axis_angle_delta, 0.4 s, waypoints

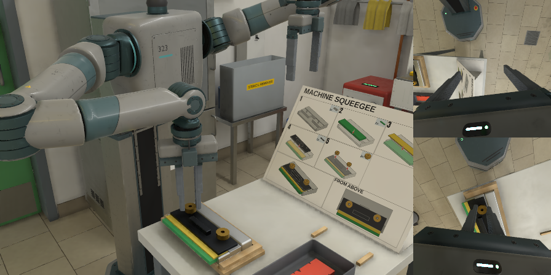R 436 -273 66, 0 0 -100, 63 78 0, 27. L 452 204 296, 0 0 -100, 0 100 0, 128. Base. Camera 1005 -836 579, -62 68 -39, 75 67 -2

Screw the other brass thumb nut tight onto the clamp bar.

right position: 0.0 -0.1 0.0; rotation: 0.00 0.00 -1.00 59.5; gripper: 0.0
left position: 0.0 0.0 0.0
base: 0.0 0.0 0.0
